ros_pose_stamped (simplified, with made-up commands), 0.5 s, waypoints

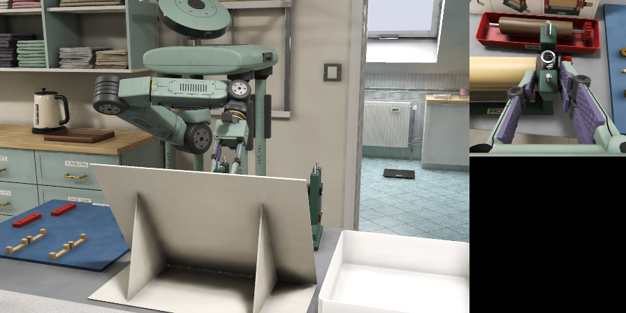R 576 253 1018, 67 7 -74, 10 -99 0, 34. Base. Camera 1814 730 1358, -92 -33 -22, -34 94 -1
pose: {position: {x: 0.5756, y: 0.2534, z: 1.0180}, orientation: {x: -0.932, y: -0.049, z: -0.359, w: 0.018}}
gripper: {position: 0.0337}
base: {forward: 0.0000, left: 0.0000, turn_left: 0.000}

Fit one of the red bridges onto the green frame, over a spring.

pose: {position: {x: 0.5757, y: 0.2534, z: 1.0255}, orientation: {x: -0.932, y: -0.048, z: -0.359, w: 0.019}}
gripper: {position: 0.0440}
base: {forward: 0.0000, left: -0.0002, turn_left: 0.000}
